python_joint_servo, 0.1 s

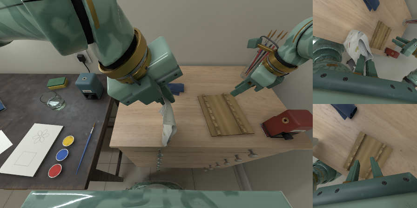R joints 85 71 -66 121 122 -103 36, 460 -297 963, 17 19 -97, 71 -71 -1, 30. L joints 110 25 -72 133 120 -92 152, 334 -24 1072, 15 -47 -87, 19 -85 50, 7. Torso joints 259. Base. Head 0 55. Camera 172 0 1282, 57 0 -82, 0 -100 0
right.servo_j([1.478, 1.242, -1.145, 2.105, 2.130, -1.801, 0.622])
right.gripper.move(0.030)
left.servo_j([1.922, 0.433, -1.252, 2.321, 2.087, -1.600, 2.658])
left.gripper.move(0.007)
torso.move(0.259)
base.move(0.000, 0.000, 0.000)
head.move(0.001, 0.958)

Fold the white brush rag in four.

left.gripper.move(0.005)
